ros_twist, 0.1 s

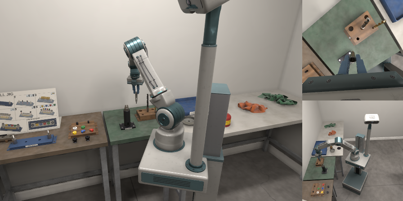R 361 -474 253, 0 -18 -98, -100 3 -1, 17. Base. Camera -27 914 801, 18 -90 -39, -98 -20 1

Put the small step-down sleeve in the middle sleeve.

twist: {linear: {x: 0.089, y: 0.146, z: 0.116}, angular: {x: 0.07, y: 0.04, z: 0.69}}
gripper: {position: 0.000}
cmd_vel: {linear: {x: 0.000, y: 0.000}, angular: {z: 0.00}}
